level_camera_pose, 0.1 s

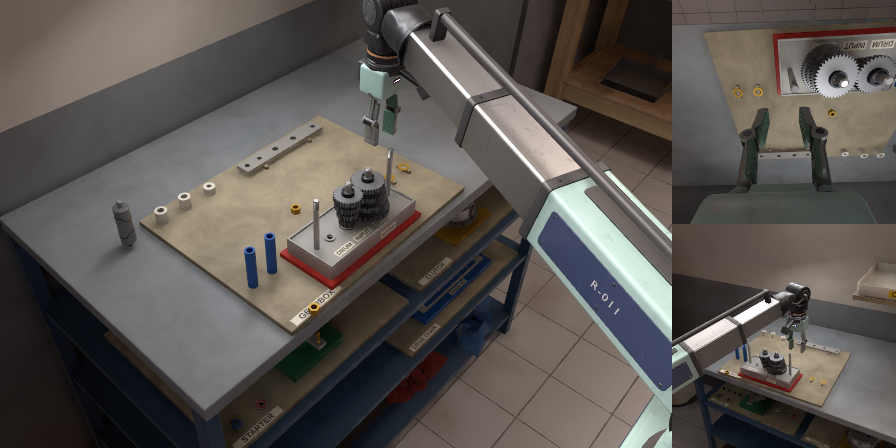R 87 654 996, 0 100 -1, -67 -1 -75, 39. Base. Camera 826, 1 66 75, 100 -1 0
R522663499500600499433499425039 B500500500

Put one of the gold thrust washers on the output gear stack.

R527675510499600500433499425039
